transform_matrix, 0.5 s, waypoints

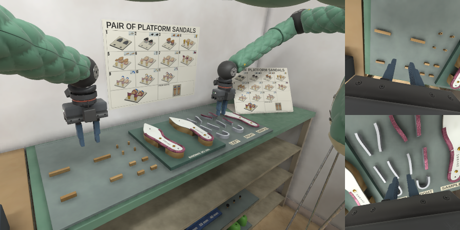R 597 -240 93, 0 1 -100, -31 -95 -1, 23. L 709 382 133, 0 0 -100, -19 -98 0, 34. Camera 172 620 441, 61 -70 -37, -74 -67 4
right matrix: 0.951 -0.310 0.003 0.597 -0.310 -0.951 0.006 -0.240 0.001 -0.007 -1.000 0.093; gripper: 0.023
left matrix: 0.981 -0.195 0.002 0.709 -0.195 -0.981 0.001 0.382 0.001 -0.002 -1.000 0.133; gripper: 0.034

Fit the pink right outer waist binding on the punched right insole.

right matrix: 0.956 -0.293 -0.001 0.595 -0.293 -0.956 0.005 -0.325 -0.002 -0.004 -1.000 0.070
left matrix: 0.981 -0.195 -0.001 0.708 -0.195 -0.981 0.002 0.381 -0.001 -0.002 -1.000 0.132
